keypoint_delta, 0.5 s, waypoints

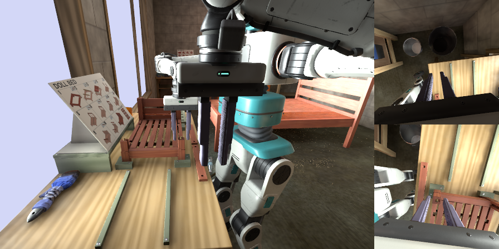R -22 300 645, 0 100 0, -100 0 -7, 42. L 50 172 279, 0 100 0, -100 0 -9, 24. Base. Camera 425, 0 36 93, 100 -1 0

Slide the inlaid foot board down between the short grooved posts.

R482418544499500492499499508 B500500500
